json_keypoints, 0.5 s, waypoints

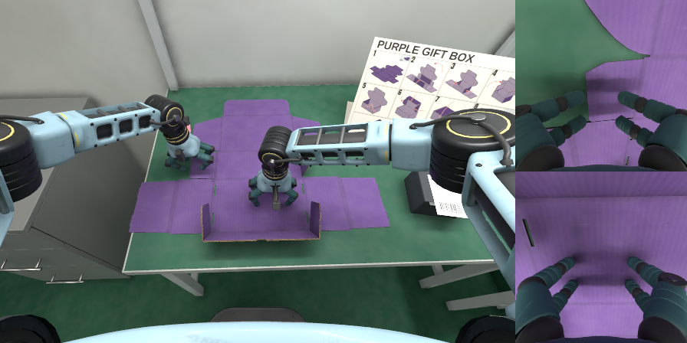R 442 -39 15, 0 0 -100, -2 100 0, 70, tips 19 -43 130, 19 43 129, -19 43 129, -19 -42 129. L 549 188 14, 1 -13 -99, 1 -99 13, 37, tips 19 27 112, 19 -27 111, -19 -27 111, -19 27 111. Base. Head 0 57. Camera 122 1 642, 54 0 -84, 0 -100 0
{"right": {"points": [442.3, -39.2, 135.4, 443.3, -84.3, 15.4, 441.5, 5.3, 15.3], "thumb": [18.6, -43.1, 129.6], "index": [18.6, 42.7, 129.3], "middle": [-18.6, 42.8, 129.3], "ring": [-18.6, -42.5, 129.4]}, "left": {"points": [547.7, 202.8, 132.9, 549.1, 159.5, 17.4, 548.3, 216.0, 10.3], "thumb": [18.5, 26.7, 111.5], "index": [18.6, -26.5, 111.4], "middle": [-18.6, -26.8, 111.2], "ring": [-18.6, 26.6, 111.2]}, "base": [0.0, 0.0, 0.000], "head": [0.002, 0.996]}

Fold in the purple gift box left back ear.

{"right": {"points": [442.1, -40.7, 127.6, 443.3, -87.7, 7.8, 441.4, 5.4, 7.4], "thumb": [18.6, -42.4, 129.1], "index": [18.6, 46.6, 129.6], "middle": [-18.6, 40.3, 129.1], "ring": [-18.6, -43.3, 129.5]}, "left": {"points": [548.2, 201.4, 113.9, 549.9, 157.8, -1.5, 548.6, 214.8, -8.8], "thumb": [18.5, 27.5, 111.6], "index": [18.6, -26.8, 111.5], "middle": [-18.6, -26.6, 111.3]}}
